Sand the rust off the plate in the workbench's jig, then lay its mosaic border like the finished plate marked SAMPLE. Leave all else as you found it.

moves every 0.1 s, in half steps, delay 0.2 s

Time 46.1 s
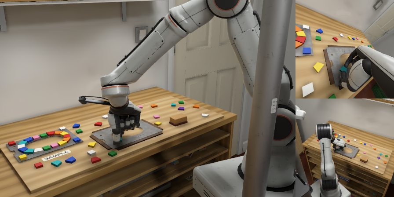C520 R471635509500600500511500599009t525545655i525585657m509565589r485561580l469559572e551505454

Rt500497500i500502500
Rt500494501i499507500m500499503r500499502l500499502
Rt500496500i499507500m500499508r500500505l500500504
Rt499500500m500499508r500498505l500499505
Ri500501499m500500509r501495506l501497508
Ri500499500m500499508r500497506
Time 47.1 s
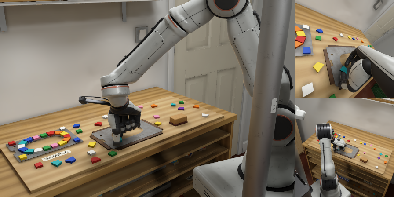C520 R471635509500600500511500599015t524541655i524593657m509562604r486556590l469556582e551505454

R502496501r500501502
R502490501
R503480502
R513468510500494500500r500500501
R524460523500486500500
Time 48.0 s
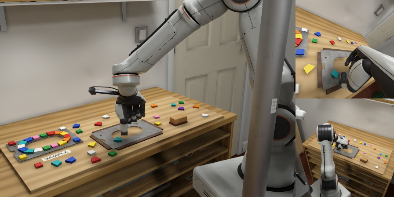C520 R478628516500600500496500600015t524541654i524593657m509562605r486557594l470556584e560502454

R568498565502456501500
R558498555502462501500
R551498548502466501500
R537498536502476501500
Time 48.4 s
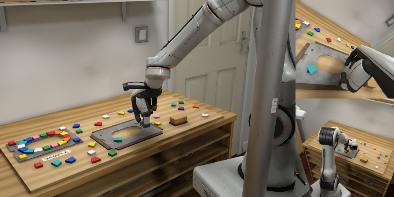C520 R493627531500600500463500593015t524541654i524593657m509562605r486557594l470556584e573499454

R524496523502486501500
R519498516500492500500
R518498517500492500500
R518498517502490501500
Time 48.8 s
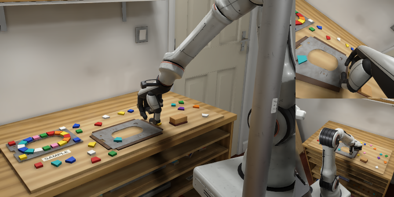C520 R500628538500600500448500585015t524541654i524593657m509562605r486557594l470556584e577498454

R519500516500490500500
R519500516500490500500
R518498517500490500500
R518498517502490501500
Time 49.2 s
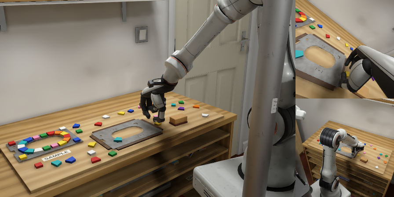C520 R503628541500600500443500582015t524541654i524593657m509562605r486557594l470556584e578498456

R518504517502490501500
R519510516500490500500
R517512515500492500500
R517512515500492500500
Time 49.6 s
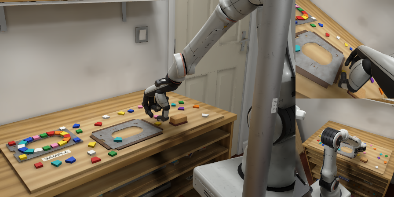C520 R507629545500600500436500577015t524541654i524593657m509562605r486557594l470556584e578498457

R512512512500494500500
R508514507
R503510499503498499500
hold
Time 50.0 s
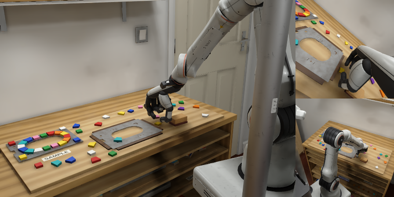C520 R510632548500600500432500574015t524541654i524593657m509562605r486557594l470556584e577499461

hold
hold
R502498501
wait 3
R501506498
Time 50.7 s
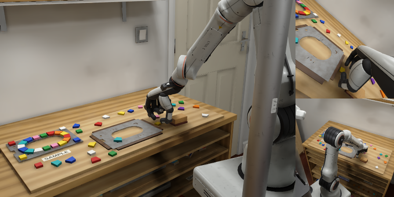C520 R510633548500600501432499573015t524541654i524593657m509562605r486557594l470556584e577499462

R499514497497500501500
R499518497
R500514500
R503510499
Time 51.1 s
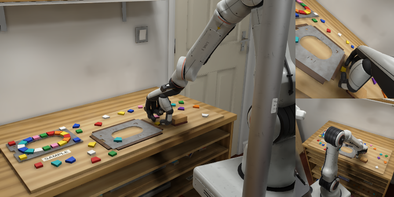C520 R509635548500600500432500573015t524541654i524593657m509562605r486557594l470556584e576500463

R503504499
hold
hold
hold
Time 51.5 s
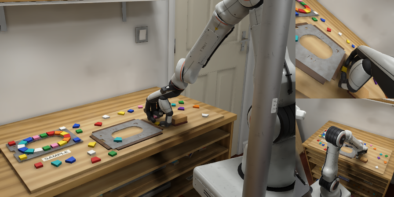C520 R509636548500600500432500573015t524541654i524592656m509562605r486557594l470556584e575500464

Rt500502500i500498501
Rt500508500i501493501
Rt500501500i500499500
Rt500502499i500497499m500500498r500501498l500500499
R502504497t501504498i501495498m500499495r500500496l501500496
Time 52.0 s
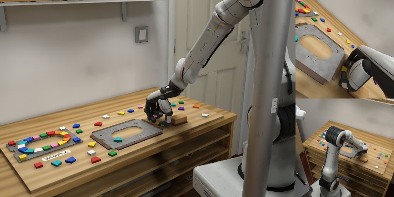C520 R509636548500600500432500573009t524546654i525589657m509562605r486557594l470556584e575500464

Rt501507498i501493498r500500496l501501496
Rm500500495r500500496l501501496
Rt500505499i500495499m500500495r500500496l501501497
Ri501495499m500500496r500501496l500501497
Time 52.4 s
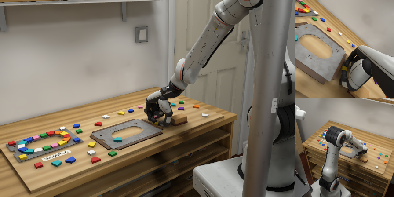C520 R509637548500600500432500573005t525548653i525587655m509561600r486557590l470557580e575500465

Ri501494498m500500496r500501496l500501497
Rt501505498m500500496r500501496l500501497
Rt501506498m500500496r499501496l500501497
Rm500501496r499501496l500501497
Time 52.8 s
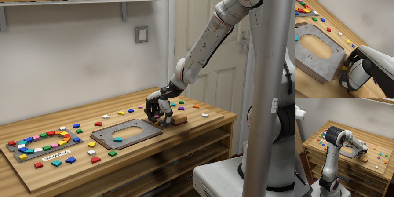C520 R509636548500600500432500573004t525548654i525587655m509562595r486558585l470558576e575500465

hold
R502494497m500502498r500502498
R502484497
R497468494
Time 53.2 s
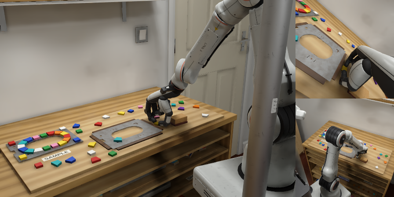C520 R509636548500600500432500573005t525548654i525587655m509562590r486558581l469559573e575500465

R493456489502502501500
R484464479
R475480467500502500500
R469490461498502499500
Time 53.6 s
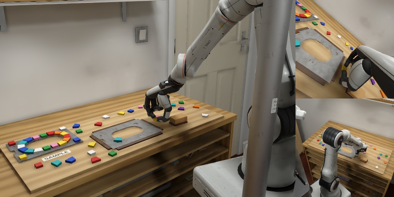C520 R508630546499600501433499574005t525549654i525587656m509564589r486560580l469559573e577499460

R468492460500504500500
R468492460500504500500
R469496459499504502500
R470498460497504501500
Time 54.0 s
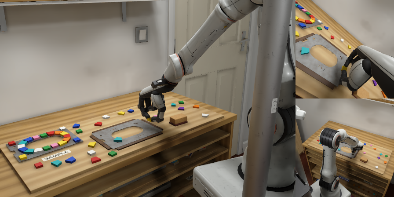C520 R501627538500600501434499575005t525549654i525587656m509564589r486560580l469559573e578498455

R469500459
R463498456500504500500
R460500449500506500500
R453498442499506502500
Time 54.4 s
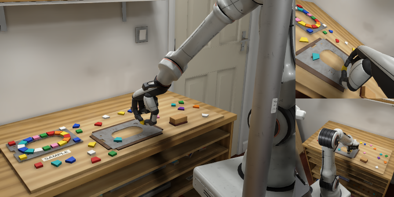C520 R494627530500600500436500577005t525549654i525587656m509564589r486560580l469559573e578498453

R447500437499506502500
R440500428500506500500
R437500422500506500500
R438502420497506501500
